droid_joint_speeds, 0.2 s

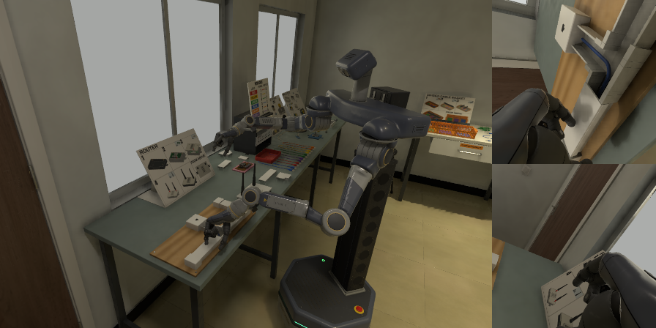R joints 86 70 -85 94 108 -34 -34, 547 -337 978, 45 29 -84, 79 31 53, 38, tips 15 10 124, 15 83 125, 6 44 74, -10 40 66, -22 39 59. L joints 24 48 -60 69 16 -56 -21, 666 157 809, 37 48 -80, -71 70 9, 31, tips 15 -14 125, 14 -76 125, 6 -43 74, -10 -40 66, -21 -39 60. Torso joints 534. Base. Camera 796 1005 1530, -25 -87 -41, -96 27 3

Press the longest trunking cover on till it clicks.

[0.00, 0.00, 0.00, 0.00, 0.00, 0.00, 0.00, 0.60, 0.000, 0.000, 0.000, 0.000, 0.000, 0.000, 0.000, 0.000, 0.000, 0.000, 0.000, 0.000, 0.000, 0.000, 0.000, 0.00, 0.00, 0.00, 0.00, 0.00, 0.00, 0.00, 0.66, 0.000, 0.000, 0.000, 0.006, -0.011, 0.005, 0.000, 0.000, 0.000, 0.000, 0.000, 0.000, 0.000, 0.000, 0.000, -0.001, 0.000, 0.000, 0.00]
